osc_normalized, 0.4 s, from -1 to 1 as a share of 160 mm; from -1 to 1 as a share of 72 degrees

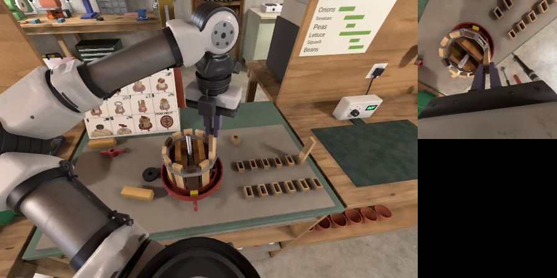R 568 -65 1166, -1 -1 -100, -50 -87 1, 11. Base. Camera 249 -11 1469, 69 -10 -72, -14 -99 0

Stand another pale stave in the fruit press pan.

[0.008, 0.006, -0.404, 0.000, 0.000, 0.000, 1.00, 0.000, 0.000, 0.000]
